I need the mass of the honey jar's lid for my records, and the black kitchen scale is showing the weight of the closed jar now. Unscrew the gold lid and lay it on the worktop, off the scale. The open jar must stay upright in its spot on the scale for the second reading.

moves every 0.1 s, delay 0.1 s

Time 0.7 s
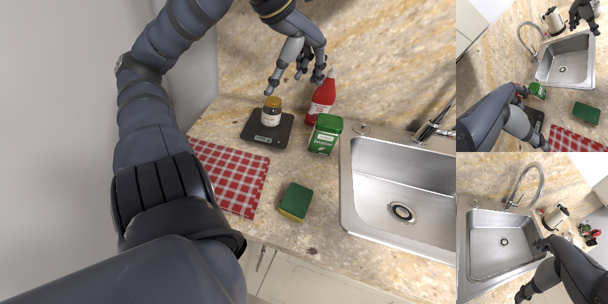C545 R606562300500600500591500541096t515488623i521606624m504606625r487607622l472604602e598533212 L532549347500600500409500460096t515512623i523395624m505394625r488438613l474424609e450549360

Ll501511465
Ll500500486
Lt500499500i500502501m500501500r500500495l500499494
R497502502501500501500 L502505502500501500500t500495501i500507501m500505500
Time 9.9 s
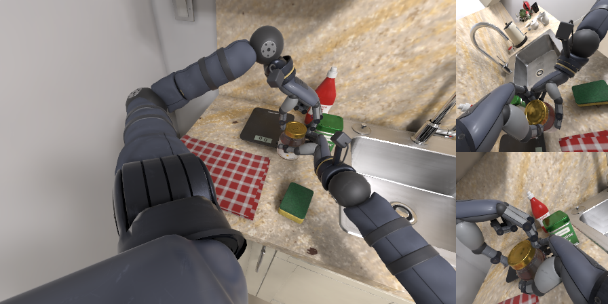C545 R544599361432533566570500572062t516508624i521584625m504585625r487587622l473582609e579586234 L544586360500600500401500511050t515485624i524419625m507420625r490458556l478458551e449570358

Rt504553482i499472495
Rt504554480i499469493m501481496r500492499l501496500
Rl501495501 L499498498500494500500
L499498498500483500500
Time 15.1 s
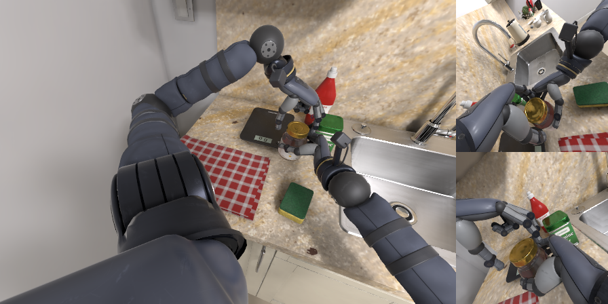C545 R544599361432533566570500572055t515513624i521582625m504584625r487586622l473583609e579586234 L544585360500600500400500508075t515498625i523408626m506408625r490460566l479461560e451574358

L500499499500500500500
hold
hold
Lt500496500i500504500m501505501
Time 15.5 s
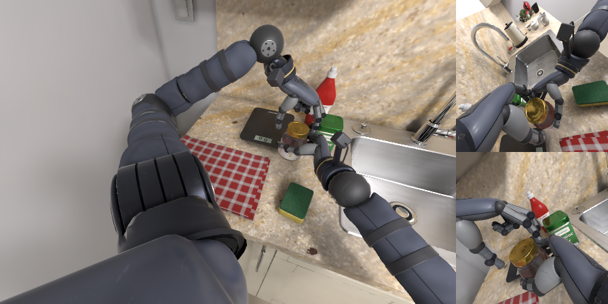C545 R544599361432533566570500572055t515513624i521582625m504584625r487586622l473583609e579586234 L544585360500600500401500511075t515498625i523408626m506408625r490460566l479461560e451573358

hold
Lt500496500m500505500
Lt500496500i500499500m500505500
Lt500496500m500505500
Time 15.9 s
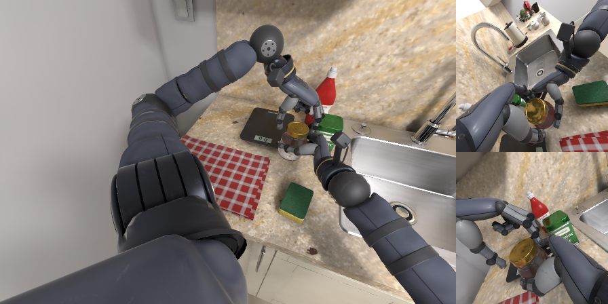C545 R543599361432533566570500572055t515513624i521582625m504584625r487586622l473583609e579586234 L544585360500600500401500511067t515494625i523411626m506413625r490460566l479461560e451573358

Lt500496500m500499500
Lt500496500i500499500m500499500
Lt500496500
Rt503551481l502495501 Lt500496500i500499500
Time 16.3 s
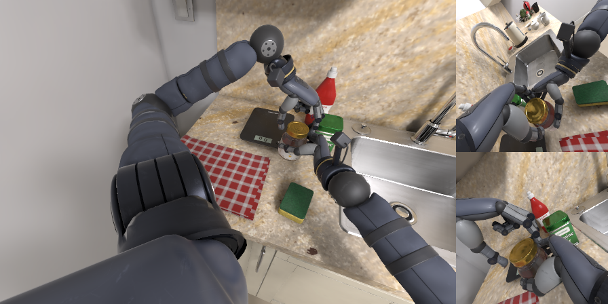C545 R543599361432533566570500572055t515513624i521582625m504584625r487586622l473583609e579586234 L544585360500600500401500511063t515489625i524410626m506413626r490460566l479461560e451573358

Lt500496500
Li500499500
Lt500497500i500499500
Rl502496500 Lt500497500
Lt500497500i500499500
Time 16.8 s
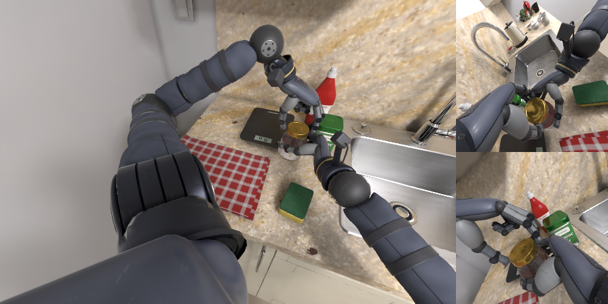C545 R544599361432533566570500572055t515513624i521582625m504584625r487586622l473583610e579586234 L544585360500600500401500511060t515485625i524409626m506412626r490460566l479461560e451573358

Lt500497500
Li500499500
Lt500498500i500499500
Lt500497499i500501500m500503499
Lt501477494i499512500m500513497r500500498l500499498
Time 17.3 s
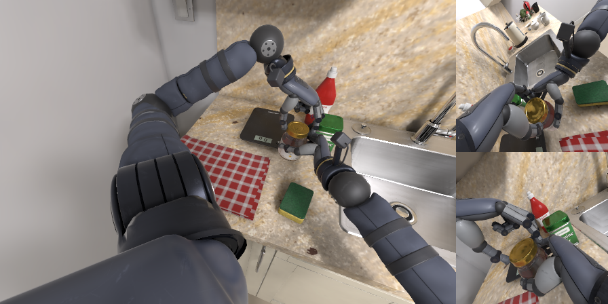C545 R544599361432533566570500572055t515513624i521582625m504584625r487586622l473584609e579586234 L544585360500600500401500511057t515482625i524407626m506412626r490460566l479461560e451573358

Lt504459484i499523499m499523494r500500497l500500497
L499499498500496500500t505452478i498526498m499528493
L500499498500485500500r500500497l501500498
L500499498500473500500t506452477i498528497m500530492r500500497l501499498
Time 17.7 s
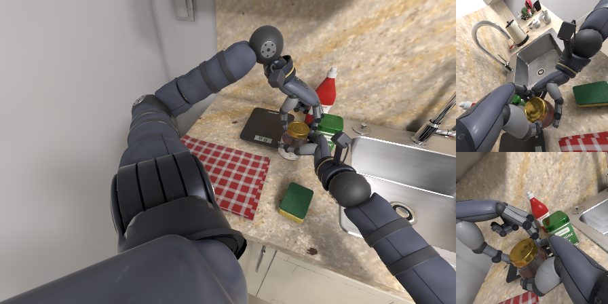C545 R544599361432533566570500572055t515513624i521582625m504584625r487586622l473584609e579586234 L544586360500600500400500506050t515478624i524412626m506414625r490460563l479461557e451574358

L500499499501462500500l501499498
L500498499501456500500r500500497l500500498
Rt504551481l502495501 L500498499500454500500
L501499499500454500500t507450475i497525496r500499497l500500498
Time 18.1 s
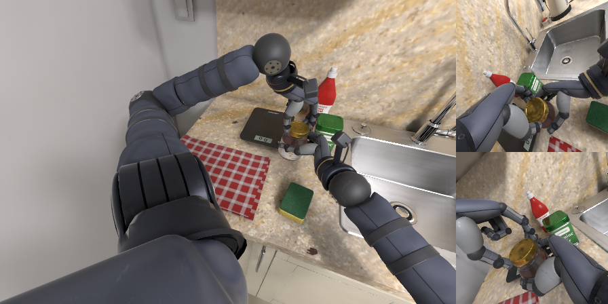C545 R544599361432533566570500572055t515513624i521582625m504584625r487586622l473583609e580586234 L544585360500600500413500450050t514479624i525413626m507415625r491460560l479460554e450572358

L501499500500454500500e511409505
L500498500500454500500
L501499500501454500500t507450475i497524497m499527492r499499499l500499499
L501499501501453500500
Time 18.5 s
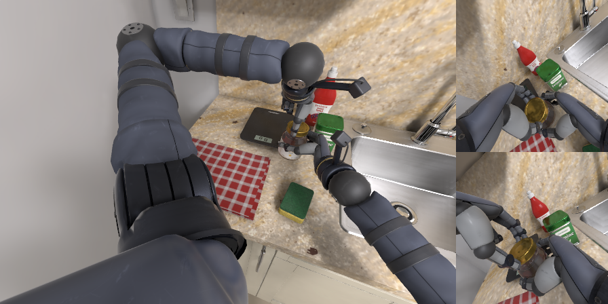C545 R544599361432533565570500572055t517513624i521583625m504584625r487586622l473583610e580585235 L544585359500600499465499406050t515480624i524414626m507416625r491459557l479460552e455537360

L501499502500452500500
L501499502500452501500r500499499l500499499
L500499502500452501500e546479491
Rt501551481i499468493r501491499l501497500 L500499502501454501500
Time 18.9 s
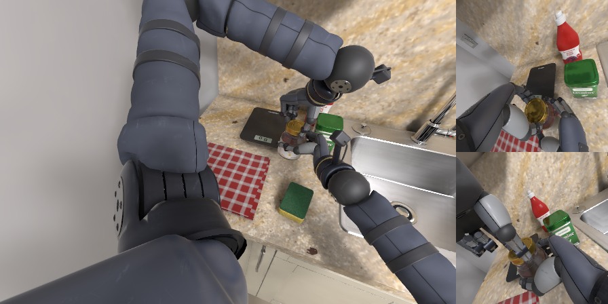C545 R543599362432534565570501572055t517513624i521583625m504584625r487586622l473583610e579585235 L545585359500600499525499403050t515480624i524415626m507417625r490458557l478459552e476514355

L499499502501457501500
L499499502500465501500
Rt500551482l502496500 L499496501500480500500
L498492501
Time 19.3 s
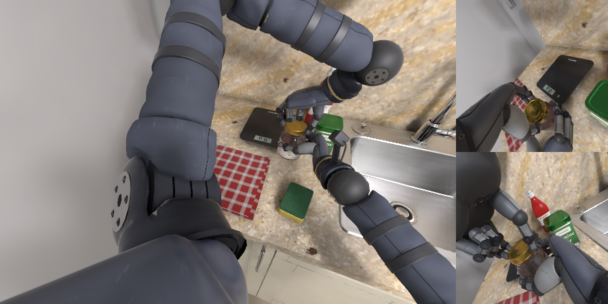C545 R543599362432534565569501572055t517513624i521583625m504584625r487586621l473583609e579585235 L545585359500600500579500438050t514480624i523415626m506417625r490458556l478458551e490510352

L498490501
Rt500551481l501495501 L498492500
L499496500t508449475m499526493r500499500
hold
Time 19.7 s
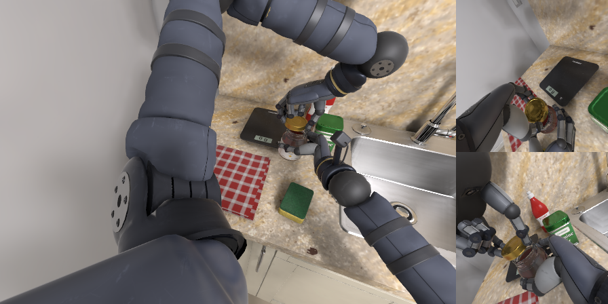C545 R544599361433534566570500572055t515513624i521582625m504584625r487586621l473583609e580586235 L545582360500600501580500440050t516480624i524414626m506416625r490458556l478458551e490509351

L500499499
hold
hold
L499495500
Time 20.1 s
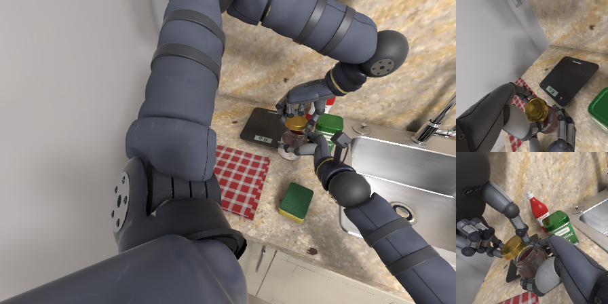C545 R544599361432533566570500572055t515513624i521582625m504584625r487586621l473583609e579586234 L545581360500600500580500440049t518479624i523413626m505417625r490457556l478458551e490509351

L497491502t503450476i499526497
L490491510e488495498
L481494519500501500500e480496499
L473499527500502500500e473496499
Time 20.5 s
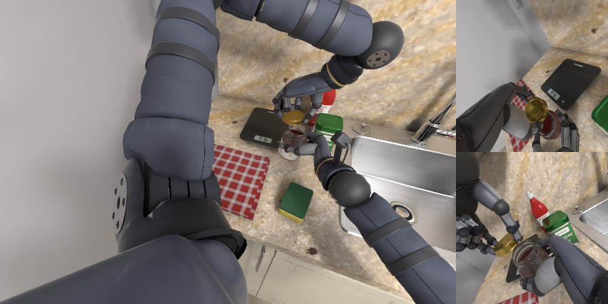C545 R543599361432533566570500572055t515513624i521582625m504584625r487586621l473583609e579586234 L542578363500600500580500440049t518479624i523413626m505416625r490457556l478458551e487508351

L468506532500502500500e471497498
L466510533500502500500e470502500
Rt503551481i499470493l500496501 L466512531t503450476i498525497e469510504
L466515530501502501500
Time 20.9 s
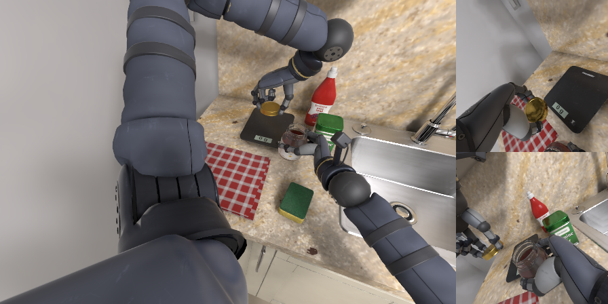C545 R544599361432533566570500572055t515513624i521582625m504584625r487586621l473583609e579586234 L528581377500600499578499438049t517479624i523413626m505416625r490457556l478458551e474508350

L465517529501502501500
L465520527501502500500
L466522526501502500500
L466524524e476514499
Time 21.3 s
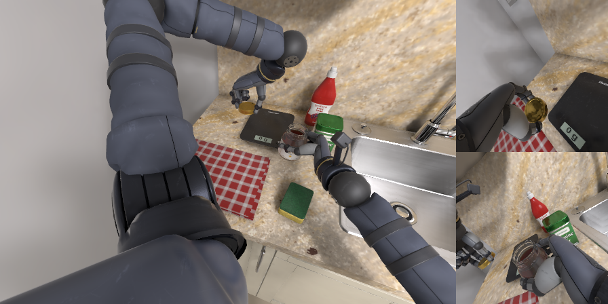C545 R544599361432533566570500572055t515513624i520582625m504584625r487586621l472583610e579586234 L513590390500600499576499435050t516479624i523413626m505416625r490457556l478458551e460516353

L466526522501502500500e479510497
L466527520e481510497
L467529518501502501500
L471530515
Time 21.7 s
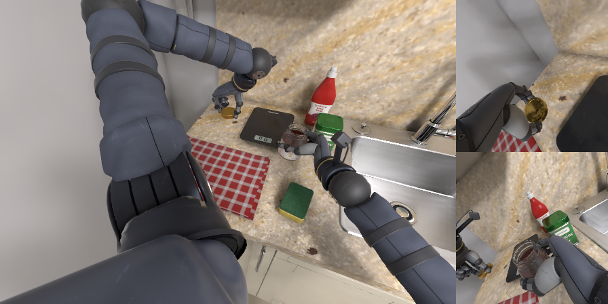C545 R544599361432533566570500572055t515513624i520582625m504584625r487586621l472583610e579586234 L498602400500600500574499433050t515479624i523413626m505416625r490457556l478458551e450522352

L476529512500501500500
L485527506
L493523502
L498518500t504450476m501527492
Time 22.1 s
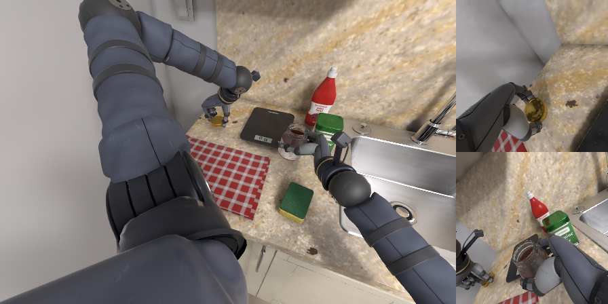C545 R544599361432533566570500572055t515513624i520582625m504584625r487586621l472583610e579586234 L490615404500600499573499432050t515479624i523413626m505416625r490457556l478458551e448524352

L500513500
L500508499
L500503499
L500500499
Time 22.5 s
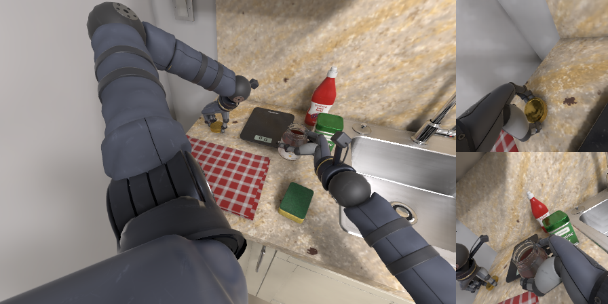C545 R544599361432533566570500572055t515513624i520582625m504584625r487586621l472583610e579586234 L489620405500600500573500432050t513479624i524413626m506415625r490457556l478458551e448528354

hold
L500500499
hold
hold
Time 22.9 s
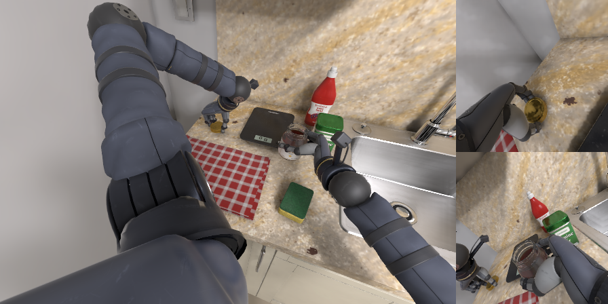C545 R544599361432533566570500572055t515513624i520582625m504584625r487586621l472583610e579586234 L489620405500600500573500432050t513479624i524413626m506415625r490457556l478458551e448528354

L500501499
L500503499
L500505499
L500506499500500500500
R500500500 L500500500
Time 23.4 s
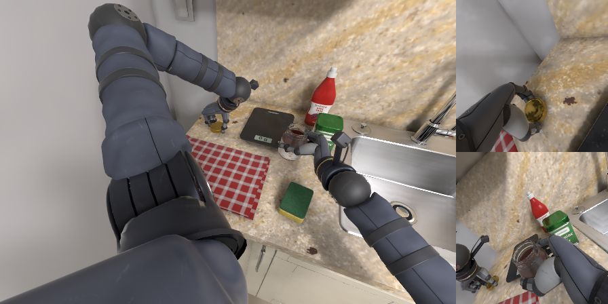C545 R544599361432533566570500572055t515513624i520582625m504584625r487586621l472583610e579586235 L489620405500600501573501432050t513479624i524413626m506415625r490457556l478458551e448529355

Lt508451476
L500500500
hold
hold
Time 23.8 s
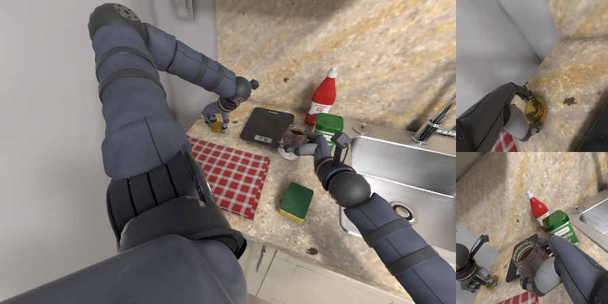C545 R544599361432533566570500572055t515513624i520582625m504584625r487586621l472583610e579586234 L489620405500600500573501432050t514479624i524413626m506415625r490457556l478458551e448529355

hold
Lt503472492i498513499m500515497
Lt499500500i500500501m500501500
Lt500501500i500499500m500499500
Lt500502500i500498500m500498500
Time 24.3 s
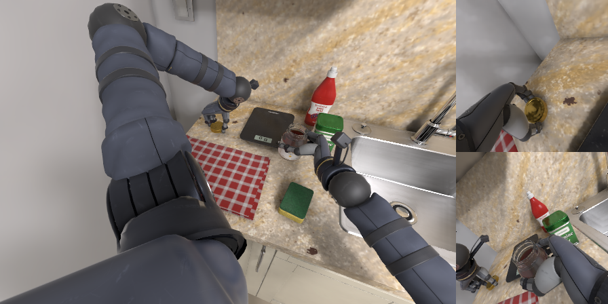C545 R544599361432533566570500572055t515513624i520582625m504584625r487586621l472583610e579586234 L489620405500600500573500432053t514481624i524412626m506414625r490457556l478458551e448529355

Lt500502500i500497500m500497500
Rl501497500 Lt500510500i500492500m500492500r500501502l500501501
Lt501522499i500488500m500486500r500500504l500501503
Lt501522499i500493500m500486500r500501504l500501503
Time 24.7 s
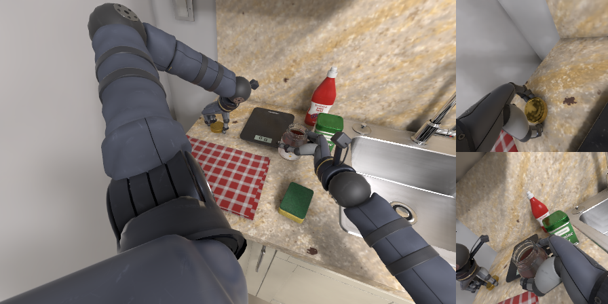C545 R544599361432533566570500572055t515513624i520582625m504584625r487586621l473583610e579586234 L489620405500600500573500432065t514487624i524405626m506408625r490457557l478459552e448529355

Lt501511499i500500499m500489499l501502506
Lt500499500i500505499r500503504l500500503
Lt500495501i500505500m500502500r500502504l500500503
Li500505500m500508501r500501505l500500502
